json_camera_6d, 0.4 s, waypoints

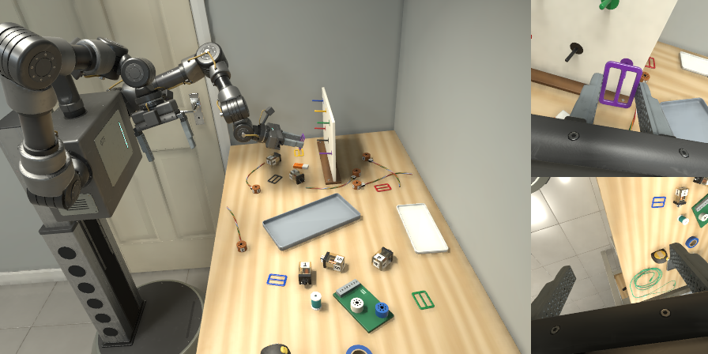R -249 -71 1035, 31 90 29, 95 -28 -16, 110. L 121 -130 1424, 96 18 23, 10 55 -83, 39. Base. Camera 879, -11 -82 -56
{"right": {"position": [-0.249, -0.071, 1.035], "rotation": [0.067, -0.331, 0.941, 0.947, -0.275, -0.164], "gripper": 0.110}, "left": {"position": [0.121, -0.130, 1.424], "rotation": [0.273, -0.817, -0.508, 0.098, 0.549, -0.830], "gripper": 0.039}, "base": [0.000, 0.000, 0.000]}

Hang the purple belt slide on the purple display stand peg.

{"right": {"position": [-0.249, -0.070, 1.035], "rotation": [0.067, -0.331, 0.941, 0.947, -0.275, -0.164], "gripper": 0.110}, "left": {"position": [0.168, -0.083, 1.439], "rotation": [0.238, -0.802, -0.547, 0.000, 0.564, -0.826], "gripper": 0.029}, "base": [0.000, 0.000, 0.000]}
